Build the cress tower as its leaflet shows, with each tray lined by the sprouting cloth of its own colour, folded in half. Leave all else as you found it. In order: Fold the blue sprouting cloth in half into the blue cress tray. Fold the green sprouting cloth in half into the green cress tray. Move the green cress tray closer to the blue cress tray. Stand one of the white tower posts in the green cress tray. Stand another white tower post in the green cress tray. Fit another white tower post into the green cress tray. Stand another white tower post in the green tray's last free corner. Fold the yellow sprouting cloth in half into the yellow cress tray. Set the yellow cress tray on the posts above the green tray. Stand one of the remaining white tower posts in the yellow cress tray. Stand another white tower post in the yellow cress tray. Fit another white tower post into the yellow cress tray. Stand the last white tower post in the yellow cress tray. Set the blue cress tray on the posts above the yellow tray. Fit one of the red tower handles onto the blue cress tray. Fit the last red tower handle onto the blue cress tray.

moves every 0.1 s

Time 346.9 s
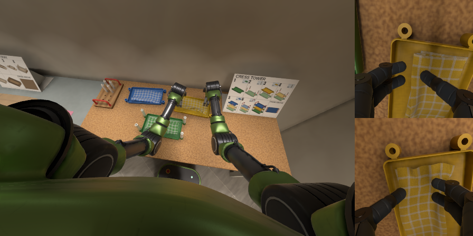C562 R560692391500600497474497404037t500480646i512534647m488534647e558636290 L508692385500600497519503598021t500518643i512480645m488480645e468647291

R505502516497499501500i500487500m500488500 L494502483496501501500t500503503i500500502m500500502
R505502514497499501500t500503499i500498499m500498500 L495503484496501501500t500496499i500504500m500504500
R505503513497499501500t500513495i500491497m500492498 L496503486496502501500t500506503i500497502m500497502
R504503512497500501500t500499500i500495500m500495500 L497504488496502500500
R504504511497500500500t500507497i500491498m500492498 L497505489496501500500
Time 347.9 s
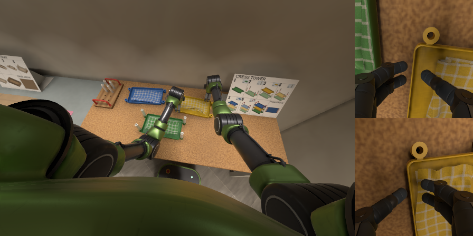C562 R563697402499599486476487404020t500481646i512518647m488519647e560620307 L505697375499599487522513597020t500519646i512482647m488482647e465649287

R501505501 L500507496498501499500
hold
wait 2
R500499498
hold
hold
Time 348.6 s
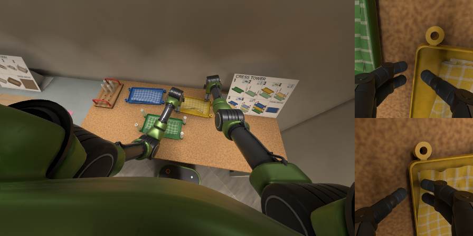C562 R564699402500599485477486404021t500481646i512518647m488519647e560617310 L505699375500599485523515596020t500519646i512482647m488482647e465649287

R500499498
R500500498 L500500499
R500502498 L500502499
R500504498 L500504499
R500505498 L500507499
R500507498 L500508499
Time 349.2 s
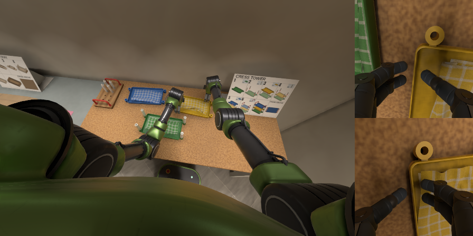C562 R564700402500599485477486404021t500481646i512518647m488519647e560615311 L505700375500599485523515596020t500519646i512482647m488482647e465649287

R501507498 L499509499
R501507497 L500508499
R501506497 L500507499
R500504497500500500500 L500505499
hold
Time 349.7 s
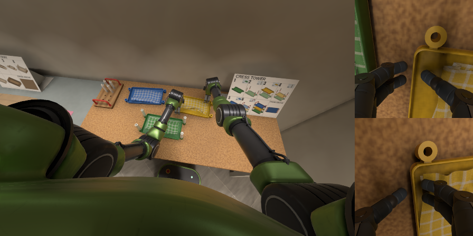C562 R564704402500599485477486404021t500481646i512518647m488519647e560611314 L505703375500599485523515596020t500519646i512482647m488482647e465649287

hold
hold
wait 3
Rt500505500i500495500m500495500 Lt500495500i500505500m500505500
hold
Rt500506500i500495500m500494500 Lt500495500i500505500m500505500
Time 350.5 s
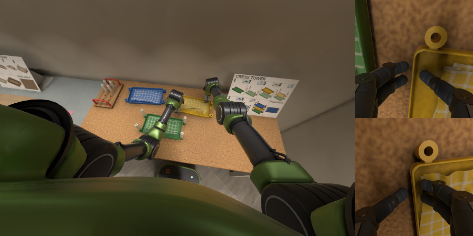C562 R564704402500599485477485404014t500484646i512515647m488516647e560610315 L505704375500599485523515596014t500516646i512485647m488485647e465649287

Rt500506500i500495500m500494500 Lt500495500i500505500m500505500
Rt500505500i500495500m500494500 Lt500495500i500505500m500505500
Rt500506500i500495500m500494500 Lt500495500i500505500m500505500
Rt500506500i500494500m500494500 Lt500495500i500505500m500505500
Rt500503500i500494500m500495500 Lt500495500i500505500m500505500
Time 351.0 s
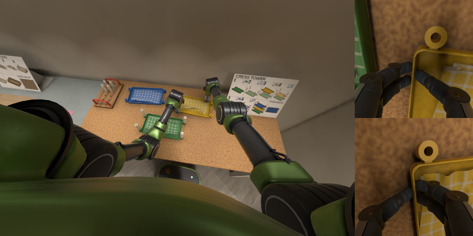C562 R564704402500599485477485404001t500491646i512509647m488509647e560610315 L505704375500599485523515596002t500510646i512491647m488491647e465649287

Rt500504498i500497499m500496498 Lt500496498i500503498m500503498
Rt500511494i500492496m500491495 Lt500490494i500508495m500509495
Rt500518490i500487493m500486493 Lt500483490i500513493m500513493
Rt500519489i500486492m500485492 L500499499t500483490i500514493m500514493
Rt500519490i500486493m500484493
hold
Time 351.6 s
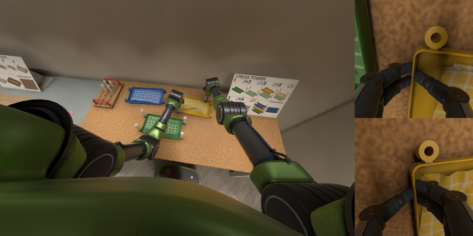C562 R564705402500599485477485404000t500493645i512507646m488507647e560610315 L505704375500599485523515596000t500507644i512492646m488492646e465649287

Lt500484492
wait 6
L500498499
R500493497e500491503 L500495499e501495502
R500487497e500485503 L500488499e501488502
R500477497e500479501 L500479499e501480502
R500469496e500482496 L500471499e501474503
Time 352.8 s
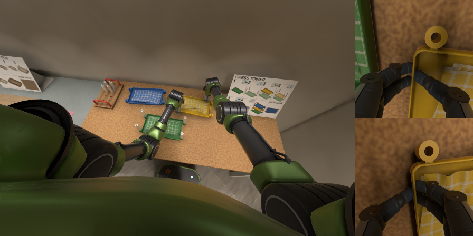C562 R564703402500599485477485404000t500493645i512507646m488507647e560609315 L505703375500599485523515596000t500507644i512493646m488493646e465648287

R500463496e500484492 L500465499e501471503
R500463496e500482493 L500464498e501471503
R500466496e500475498 L500467499e501471503
R500470497e500468503 L500471499e501471503
R500471497e500467504 L500472499e501471503
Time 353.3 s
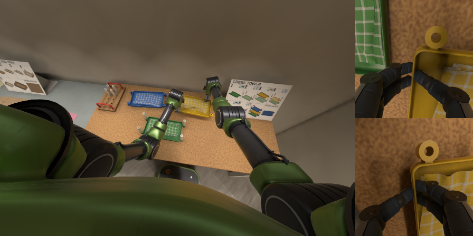C562 R558705401500599485477485404000t500493645i512507646m488507647e554615311 L499705374500599485523515596000t500507644i512493646m488493646e459650286

R499471498e500466504 L500472499e501471502
R499470497e500467503 L500471499e501471502
R499470497e500465504 L500472499e501471502
R500474497e500458509 L500475499e501470502
R500481497e500459512 L500482499e501476502
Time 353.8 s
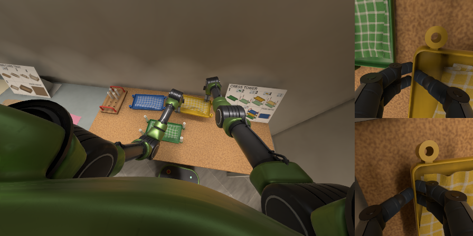C563 R563705399500599485476485404000t500493645i512507646m488507647e558615309 L504705372500599485524515596000t500507644i512493646m488493646e463651285

hold
Rt500517491m500484492
hold
hold
hold
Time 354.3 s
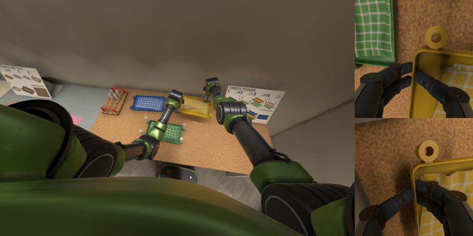C562 R562706402500599485477485404000t500493645i512507646m488507647e558611314 L503706374500599485523515596000t500507644i512493646m488493646e464650285

hold
hold
B500505502
B500516505
B500530508
B499542511
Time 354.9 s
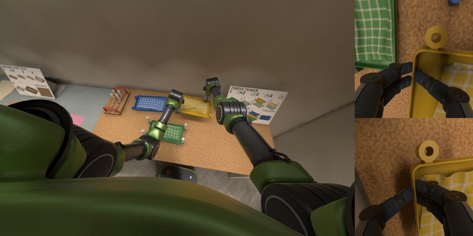C562 R560706402499599485478485404000t500493645i512507646m488507647e553611315 L501705374499599485522515596000t500507644i512493646m488493646e459650286

B499552514
B499559516
B499562516
B498561516
B498558515
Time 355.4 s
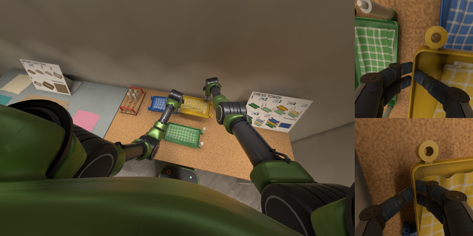C562 R559706402500599485477485404000t500493645i512507646m488507647e556611314 L500706374500599485523515596000t500507644i512493646m488493646e461650286

B499551514
B499542512
B500531509
B500519505
hold
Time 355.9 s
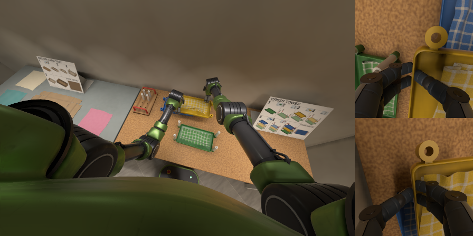C562 R562700402500599485476485404000t500493645i512507646m488507647e559605314 L503700374500599485524515596000t500507644i512493646m488493646e464644287

hold
hold
hold
hold
hold
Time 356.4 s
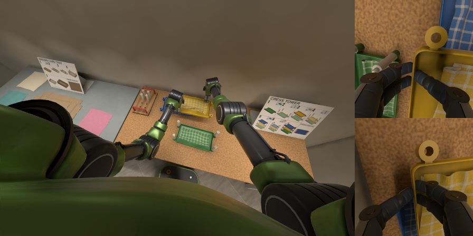C562 R560707401500599485477485404000t500493645i512507646m488507647e555612314 L501706374500599485523515596000t500507644i512493646m488493646e460651286

hold
hold
hold
hold
R501496496m500483491 L501497498
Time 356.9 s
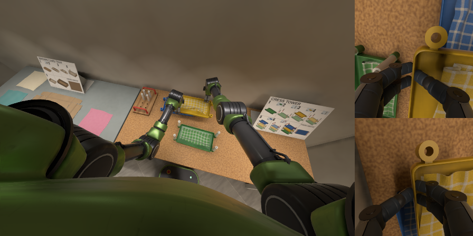C562 R562700402500599485476485404000t500493645i512507646m488507647e557605314 L503700374500599485524515596000t500507644i512493646m488493646e462644287

R500494495 L500495497
R500491494 L499492496
R500489492 L500490495
R501487490 L500489493
R501487487 L501489490t500485493m500515493
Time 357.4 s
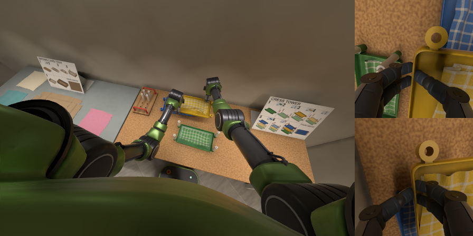C562 R562698401500599485476485404000t500493645i512507646m488507647e557613308 L503697373500599485524515596000t500507644i512493646m488493646e462644286

R502488484500501500500 L502489487500501500500
R502490481 L502491483
R503492476 L502492479
R503494472500501500500 L503493474500501500500
R504495467 L503495470
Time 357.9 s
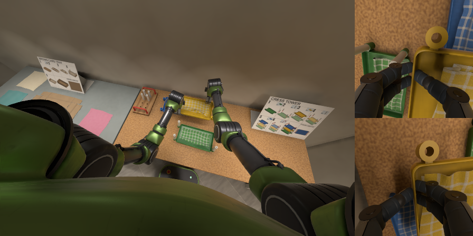C562 R563694393500599485476486404000t500493645i512507646m488507646e558625298 L503694367500599485525515596000t500507645i512493646m488493646e460646281

R504495465500501500500 L504496468500501500500
R504496464 L504497467500501500500
R504498465500501500500 L504498467
R505499465 L504499468500501500500
R505499465499502500500 L504499468500501500500
